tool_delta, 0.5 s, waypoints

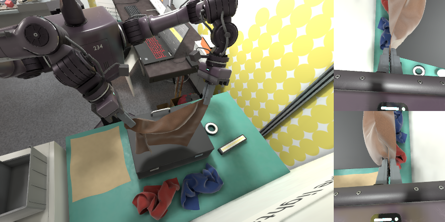R -87 432 259, 51 85 -13, 35 -34 -87, 3. L 160 434 356, -10 87 -48, -33 43 84, 2. Base. Camera 848, 5 82 58, 100 -6 0

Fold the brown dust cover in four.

R500500500500500500497 L500500500500500500498 B500500500
